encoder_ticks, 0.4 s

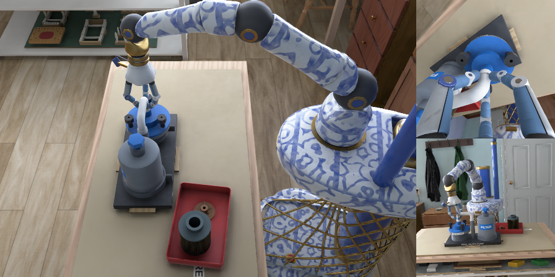R joints -7 52 -12 61 18 71 131, 653 37 988, -2 13 -99, -75 -66 -7, 22, tips 0 -20 146, 13 8 146, -19 11 146. Torso joints 580. Base. Camera 268 817 1874, 14 -60 -78, -97 -23 0
1972,2636,1907,2738,2253,2852,3537,22,0,-20,146,13,8,146,-19,11,146,580,0,0,2048

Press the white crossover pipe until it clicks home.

1946,2611,1885,2730,2226,2874,3563,41,0,-27,146,23,14,147,-26,14,146,580,0,0,2048
